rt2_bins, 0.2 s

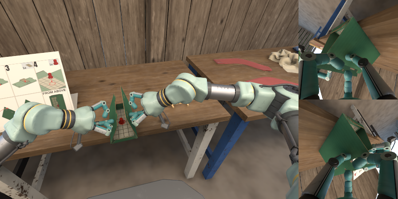R 514 -41 101, 32 69 -64, -22 72 66, 10, tips 0 0 147, 16 10 108, -16 10 108. L 513 43 81, 33 -72 -60, 24 68 -69, 9, tips 0 0 146, 16 -9 109, -16 -10 109. Base. Camera 109 -19 513, 75 -17 -64, -22 -97 0

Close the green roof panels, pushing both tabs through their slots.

0 128 131 127 128 128 128 237 128 128 128 128 128 128 128 128 128 129 126 126 128 128 128 238 128 128 128 128 128 128 128 128 128 128 128 128
